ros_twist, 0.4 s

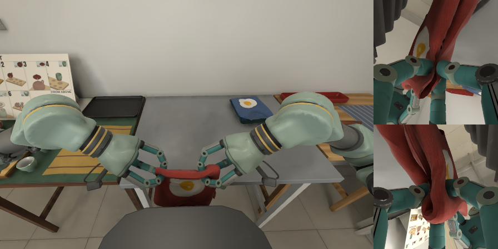R 313 -54 139, 1 68 -73, -50 64 59, 7, tips 0 -11 143, 14 6 145, -6 6 142. L 315 58 140, 0 -68 -73, 50 64 -59, 2, tips 0 8 142, 9 -5 143, -9 -1 142. Base. Camera 109 -2 485, 75 -2 -67, -3 -100 0

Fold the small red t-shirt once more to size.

right_twist: {linear: {x: 0.000, y: 0.001, z: -0.012}, angular: {x: 0.00, y: 0.08, z: 0.00}}
right_gripper: {position: 0.015}
right_thumb: {thumb_x: 0.000, thumb_y: 0.000, thumb_z: 0.000}
right_index: {index_x: 0.000, index_y: 0.000, index_z: 0.000}
right_middle: {middle_x: 0.000, middle_y: 0.000, middle_z: 0.000}
left_twist: {linear: {x: 0.000, y: 0.000, z: -0.012}, angular: {x: 0.00, y: 0.08, z: 0.00}}
left_gripper: {position: 0.017}
left_thumb: {thumb_x: 0.000, thumb_y: 0.000, thumb_z: 0.000}
left_index: {index_x: 0.000, index_y: 0.000, index_z: 0.000}
left_middle: {middle_x: 0.000, middle_y: 0.000, middle_z: 0.000}
cmd_vel: {linear: {x: 0.000, y: 0.000}, angular: {z: 0.000}}
